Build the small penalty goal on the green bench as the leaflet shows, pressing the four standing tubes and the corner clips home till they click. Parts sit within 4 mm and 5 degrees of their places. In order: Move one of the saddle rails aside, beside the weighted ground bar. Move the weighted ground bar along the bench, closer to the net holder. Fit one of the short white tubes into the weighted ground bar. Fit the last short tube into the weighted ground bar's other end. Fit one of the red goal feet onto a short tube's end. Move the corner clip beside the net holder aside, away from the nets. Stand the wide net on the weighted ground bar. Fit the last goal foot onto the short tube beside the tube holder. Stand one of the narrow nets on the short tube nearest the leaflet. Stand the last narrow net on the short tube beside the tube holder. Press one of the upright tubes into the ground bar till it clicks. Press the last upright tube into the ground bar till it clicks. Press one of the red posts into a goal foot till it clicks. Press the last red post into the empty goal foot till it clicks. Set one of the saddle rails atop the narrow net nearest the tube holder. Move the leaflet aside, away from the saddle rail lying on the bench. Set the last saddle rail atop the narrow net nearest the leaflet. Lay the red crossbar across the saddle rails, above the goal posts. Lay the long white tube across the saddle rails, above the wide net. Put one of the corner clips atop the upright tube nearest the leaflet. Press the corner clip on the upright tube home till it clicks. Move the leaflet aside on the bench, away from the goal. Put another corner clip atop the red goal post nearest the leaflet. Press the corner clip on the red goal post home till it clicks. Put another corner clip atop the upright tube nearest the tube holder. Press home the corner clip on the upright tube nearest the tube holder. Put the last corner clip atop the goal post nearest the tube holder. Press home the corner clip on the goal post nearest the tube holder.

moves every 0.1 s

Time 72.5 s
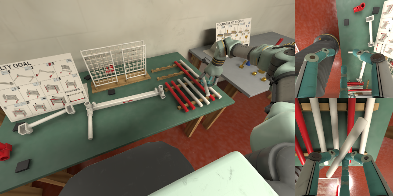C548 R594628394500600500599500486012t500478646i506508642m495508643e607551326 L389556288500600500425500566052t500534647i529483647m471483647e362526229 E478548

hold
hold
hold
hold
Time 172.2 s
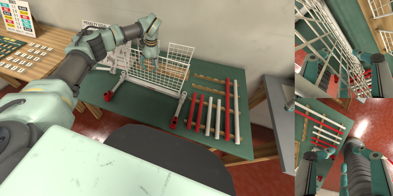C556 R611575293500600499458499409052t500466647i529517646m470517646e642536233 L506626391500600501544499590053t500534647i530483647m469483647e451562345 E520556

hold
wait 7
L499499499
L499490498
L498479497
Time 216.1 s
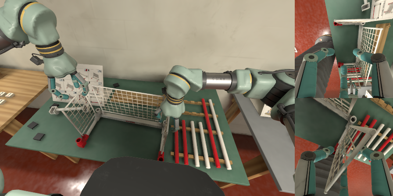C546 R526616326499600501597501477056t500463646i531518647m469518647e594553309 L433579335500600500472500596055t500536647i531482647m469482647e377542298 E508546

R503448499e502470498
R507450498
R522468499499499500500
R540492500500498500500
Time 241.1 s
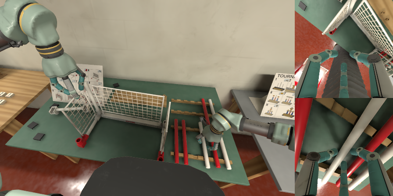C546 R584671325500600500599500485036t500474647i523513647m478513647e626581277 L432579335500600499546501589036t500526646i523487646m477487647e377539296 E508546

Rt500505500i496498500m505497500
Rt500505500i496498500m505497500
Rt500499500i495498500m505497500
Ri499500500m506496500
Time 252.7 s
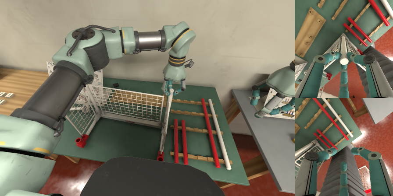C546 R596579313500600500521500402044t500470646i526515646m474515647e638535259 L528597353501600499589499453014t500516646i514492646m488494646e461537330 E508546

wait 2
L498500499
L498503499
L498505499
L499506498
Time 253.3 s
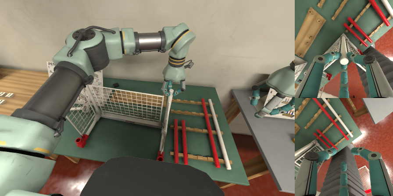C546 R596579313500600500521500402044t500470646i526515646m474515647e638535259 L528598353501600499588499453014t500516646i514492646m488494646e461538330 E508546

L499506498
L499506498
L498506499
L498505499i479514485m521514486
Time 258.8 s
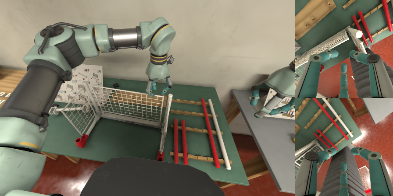C546 R595579313500600500521500402044t500470646i526515646m474515647e638536260 L511593350501600500598499479035t500526646i522487647m477487646e442536331 E508546

L423485485499465500500e428501489
L424486484499464500500e429503484
L424486484499464501500e431503479
L424486484499464501500
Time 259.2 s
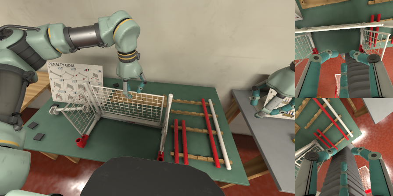C546 R596579313500600500521500402044t500470646i526515646m474515647e639536259 L482588344501600499596499528035t500526646i522487647m477487646e417536325 E508546

L424486484499465501500
L424486484499465501500
L424486485499465501500
L425486485500465501500
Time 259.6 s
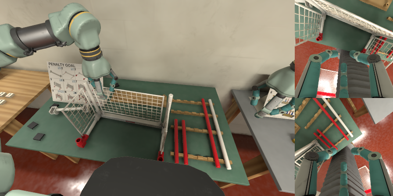C546 R596579313500600500521500402044t500470646i526515646m474515647e639536259 L455583339501600499575499566035t500526646i522487647m477487646e394536313 E508546

L428486485500466501500
L438488487500471501500
L451490490499477501500
L471494493499486500500
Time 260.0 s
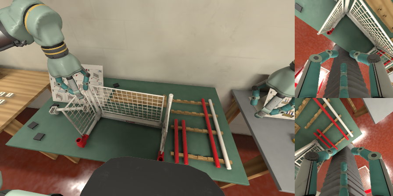C546 R596579313500600500521500402044t500470646i526515646m474515647e639536260 L434580336501600500549500587035t500526646i522487647m477487646e378537298 E508546

L487497496
hold
hold
hold
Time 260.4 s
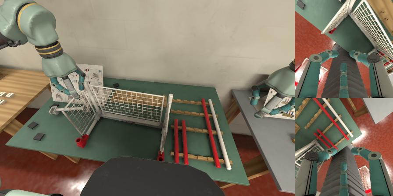C546 R596579313500600500521500402044t500470646i526515646m474515647e639536260 L432579335501600499546500589035t500526646i522487647m477487646e376537295 E508546

hold
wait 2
L501498499
hold
hold
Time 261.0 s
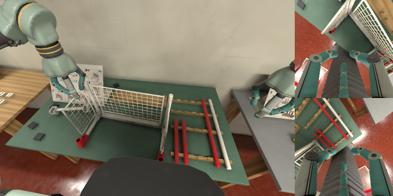C546 R596579313500600500521500402044t500470646i526515646m474515647e639536260 L433579335501600499546500589035t500526646i522487647m477487646e376537296 E508546

hold
hold
B494495509
B484485524
B472473541
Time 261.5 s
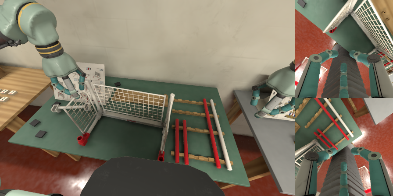C546 R596579312501600499521499402044t500470646i526515646m474515647e640535257 L433580334502600498546501589035t500526646i522487647m477487646e377537293 E508546

B465464553
B461461559
L504497496501500501500 B463463556
B469469547
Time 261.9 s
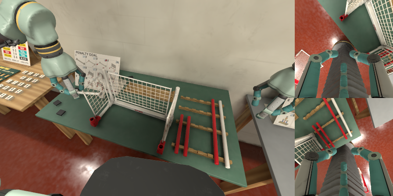C546 R596578312500600500521500402044t500470646i526515646m474515647e640536260 L433578334501600500546500589035t500526646i522487647m477487646e376537292 E508546

B479480532
B491492514
hold
hold
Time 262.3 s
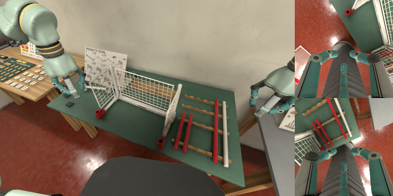C546 R595579314500600500521500402044t500470646i526515646m474515647e637536262 L432579336501600500546500589035t500526646i522487647m477487646e375537297 E508546

hold
hold
hold
hold
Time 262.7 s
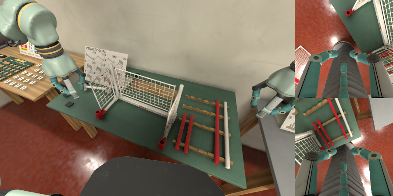C546 R596579313500600500521500402044t500470646i526515646m474515647e639536259 L433579335501600500546500589035t500526646i522487647m477487646e376537296 E508546

hold
hold
hold
hold
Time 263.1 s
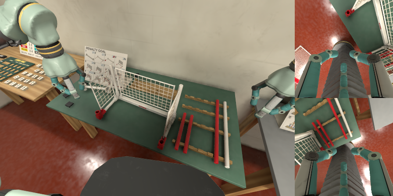C546 R596579313500600500521500402044t500470646i526515646m474515647e639536260 L433579335501600499546500589035t500526646i522487647m477487646e376537296 E508546

hold
R495510502500496500500
R488523508500492500500
R479540516500486500500
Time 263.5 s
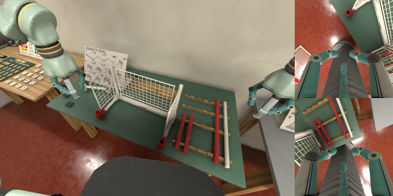C546 R594582315500600500525500403044t500470646i526515646m474515647e638537262 L433579335501600500546500589035t500526646i522487647m477487646e376537296 E508546

R473551522500481500500
R469559525500478500500
R467562525500477501500
R466563525501478501500
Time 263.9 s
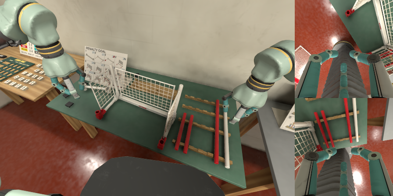C546 R584602323501600499548499412044t500470646i526515646m474515647e634545273 L433579335501600500546500589035t500526646i522487647m477487646e376537296 E508546

R467563525501478501500
R467563525501478500500
R467563525501477500500
R467563525501477501500
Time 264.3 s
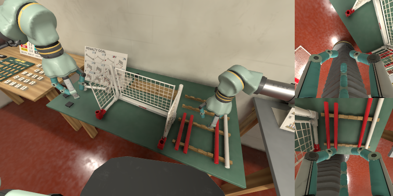C546 R572625332501600499570499428044t500470646i526515646m474515647e624557286 L433579335501600500546500589035t500526646i522487647m477487646e376537296 E508546

R468562525501477501500
R469561525501478501500
R470558524501479500500
R475549520501482500500
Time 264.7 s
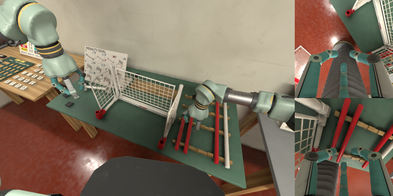C546 R562644340500600499585500447044t500470646i526515646m474515647e612569296 L433579335501600500546500589035t500526646i522487647m477487646e376537295 E508546

R481538515501486500500
R489522509501492500500
hold
hold
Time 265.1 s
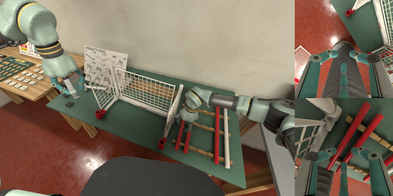C546 R556657345500600499592499462044t500470646i526515646m474515647e605575300 L433579335501600500546500589035t500526646i522487647m477487646e377537295 E508546

hold
R501498499501500501500
R501499499
hold
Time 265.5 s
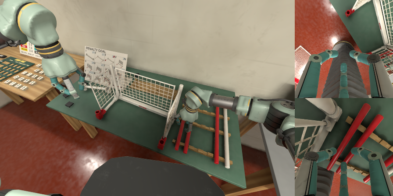C546 R556657346500600500592500462044t500470646i526515646m474515647e605575300 L433579335501600500546500589035t500526646i522487647m477487646e376537295 E508546

R501500498 L501499499
R501507499
R501516500
R501524500
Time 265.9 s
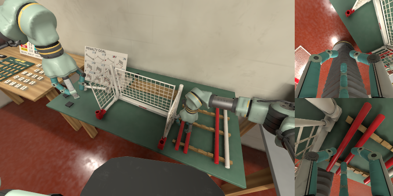C546 R556660346499600500592501462044t500470646i526515646m474515647e605577300 L433579335501600500546500589035t500526646i522487647m477487646e376537296 E508546

R502527500
R501526500501499499500
R501522499
R500513499
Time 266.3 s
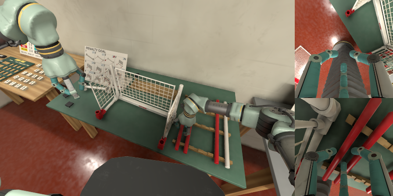C546 R556669346500600500593500462044t500470646i526515646m474515647e602582299 L433579335501600500546500589035t500526646i522487647m477487646e376537295 E508546

hold
hold
R501499499
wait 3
R501498499
R502498499
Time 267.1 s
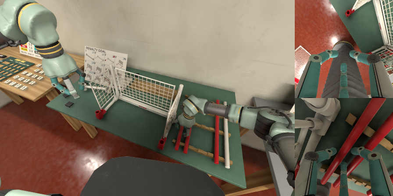C546 R556671346500600501593500462044t500470646i526515646m474515647e601583299 L433579335501600500546500589035t500526646i522487647m477487646e376537295 E508546

hold
hold
hold
Rt500504500i497498500m504498500
Ri496498500m505498500
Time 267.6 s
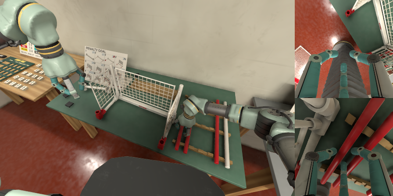C546 R557671346500600501593500462040t500472646i525514646m476514647e602583299 L433579335501600500546500589035t500526646i522487647m477487646e376537295 E508546

Rt500504500m505498500
Rt500504500i496498500m505497500
Rt500504500i496498500m505497500
Rt500499500m505497500
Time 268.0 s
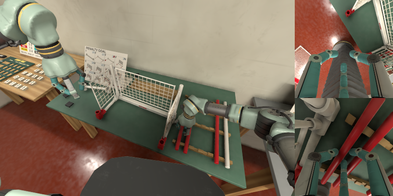C546 R557671346500600501593500462030t500476647i520512646m481511647e602583299 L433579335501600500546500589035t500526646i522487647m477487646e377537295 E508546

Rt500499500i496498500m505497500
Ri496498500m505497500
Ri496498500m505497499
Ri496498500m501499499
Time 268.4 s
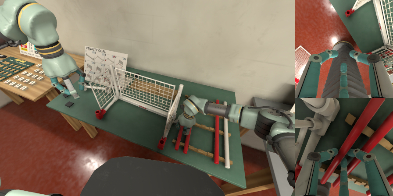C546 R557671346500600501593500462025t500474647i516510646m486509647e602583299 L433579335501600500546500589035t500526646i522487647m477487646e376537295 E508546

Ri496498500
Ri496497500
Ri496497500
Ri496497500
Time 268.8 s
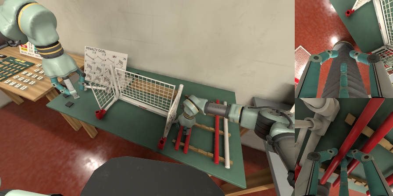C546 R557671346500600501593500462023t500474647i513508647m485509646e602583299 L433579335501600500546500589035t500526646i522487647m477487646e376537295 E508546

Ri495497500
Ri495496499
Ri494496499
Ri494495499
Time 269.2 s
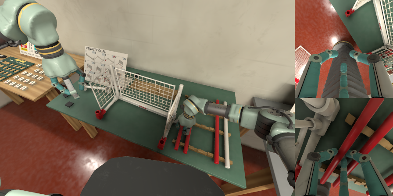C546 R557671346500600501593500462022t500473647i510507648m485509646e602583299 L433579335501600500546500589035t500526646i522487647m477487646e376537295 E508546

Ri494495499
Rt500506498i493494495m505497498
Rt500514495i484489488m515491492
Rt500522490i476484479m523487485
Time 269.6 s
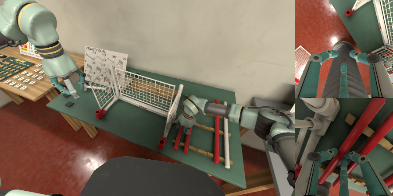C546 R557671346500600501593500462013t500474647i505506646m491506644e602583299 L433579335501600500546500589035t500526646i522487647m477487646e376537295 E508546

Rt500523489i476483479m520488485
Rt500524489i478483481m517489488
hold
hold
R501487498 L502499503497495497500t500503500i502499500m498499500
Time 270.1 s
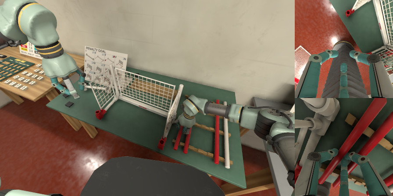C546 R557671346500600501593500463011t500475646i504506645m493505643e602583299 L433579335501600500546500589035t500526646i522487647m477487646e376537295 E508546

R501473497500499501500 L504499508494489493500
R500455491502495502500 L506500515490481488500t500502500i502499500
R499443483504489504500i480481481m516488488 L507501520487475485500
R499434475505485505500 L508502524483471482500
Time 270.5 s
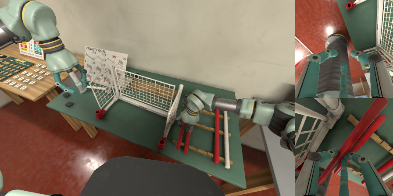C546 R556658343498600503595503468011t500475646i504506645m493505643e608576298 L435580339514599490529505596040t500528646i524486647m476486646e377540297 E508546

R499431471506483506500 L509502526481470482500
R499430470506482506500 L510503526478469482500
R499430470506481506500 L510503527476470484500
R499429470506481506500 L510503527474471485500
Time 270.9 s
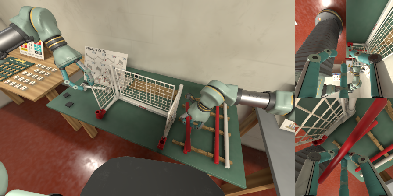C546 R555631333489599510599512492011t500475646i504506645m492505643e620562291 L439581350544586474492532594040t500528646i524486647m476486646e381546303 E508546

R499429470506481506500 L510504526472473486500
R498429470506481507500i481480482 L512506523472475487500
R495430472506480507500 L515510518474479489500
R487432476508478507500 L519513507483486492500
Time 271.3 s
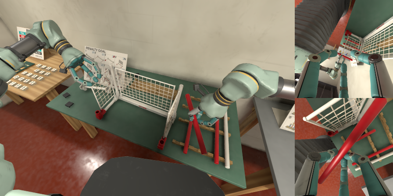C546 R554609324480597514597518513011t500475646i504506645m493505643e628550282 L443583357563569465475561576040t500528646i524486647m476486646e388552310 E508546

R475436482509477507500 L520516497491493496500
R458449495511476507500 L515511493
R444464507511477506500
R436483518511479505500t500523489i481479482m515488489 L502500498
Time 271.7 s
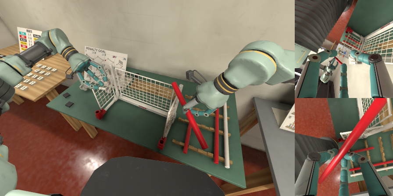C546 R538590323467592519586522546011t500475646i504506645m493505643e625542285 L448587357567564464473567569040t500528646i524486647m476486646e389557311 E508546

R433497524511481505500 L500500499
R434508524511483504500
R437514522512484504500
R440520520512485504500
